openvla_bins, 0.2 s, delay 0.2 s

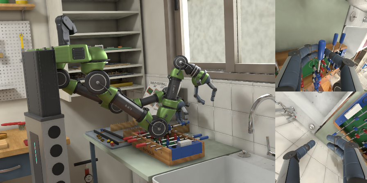R 354 42 1566, 33 93 18, -91 27 30, 30, tips 0 -24 145, 12 23 146, -12 23 146. L 282 186 1845, 26 89 -37, 36 -45 -82, 11, tips 0 14 144, 12 -14 145, -12 -15 146. Base. Camera 589, -7 -99 -13

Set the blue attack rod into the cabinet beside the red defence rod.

128 128 128 128 128 128 61 128 128 128 128 128 128 128 128 128 129 138 129 127 128 126 0 128 128 128 128 128 128 128 128 128 128 128 128
